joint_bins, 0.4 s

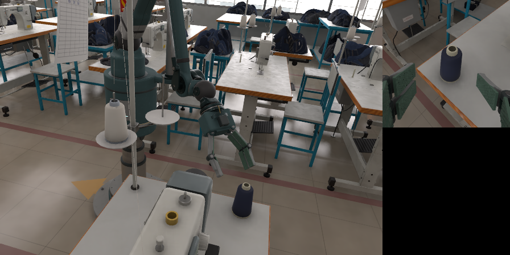R joints -52 39 162 -10 40 14, 594 662 882, 56 53 -64, 68 -73 0, 115. Torso joints 187. Camera 1426 686 1462, -86 -19 -47, -25 97 7

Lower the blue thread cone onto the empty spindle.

130 135 127 131 128 124 178 128
